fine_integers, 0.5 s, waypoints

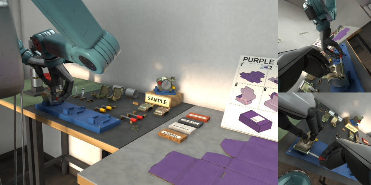R 329 1 72, -26 16 -95, 93 -22 -29, 4, tips 14 38 124, 21 60 126, 4 53 125. L 368 80 105, 16 -41 -90, -31 84 -44, 5, tips 15 -36 124, 24 -56 126, 6 -56 126. Base. Camera -203 -741 335, 80 54 -25, 57 -82 6
32854,66,7220,-22441,-17485,1492,387,1381,3774,12393,2122,5988,12594,382,5335,12461,36776,8048,10540,-5243,29336,-6852,480,1505,-3643,12358,2390,-5640,12562,624,-5605,12566,0,0,0

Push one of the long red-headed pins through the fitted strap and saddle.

32849,821,7322,-22328,-17516,1414,0,1592,4499,12177,2013,5064,12256,392,5113,12352,36743,8136,9750,-5235,29355,-6793,1948,1208,-2149,12755,2384,-5606,12509,624,-5663,12489,5,-7,1
